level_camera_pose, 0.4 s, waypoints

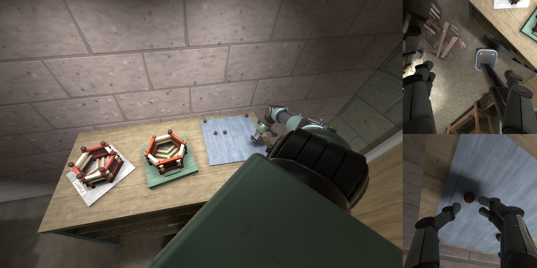R 344 760 609, -9 99 11, -78 0 -63, 32, tips 0 -25 145, 12 24 146, -12 24 147. L -481 241 -94, 0 100 0, 71 0 71, 126, tips 0 75 145, 12 -74 147, -12 -74 147. Base. Head -45 50. Camera 1683, 0 77 64, 100 0 0
R586690402491599511422500437032t500500500i500500500m500500500 L380560226500600500571500571126t500500500i500500500m500500500 B500500500 E500500

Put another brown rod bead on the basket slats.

R587694402491599511422500437032i500501500 E501500
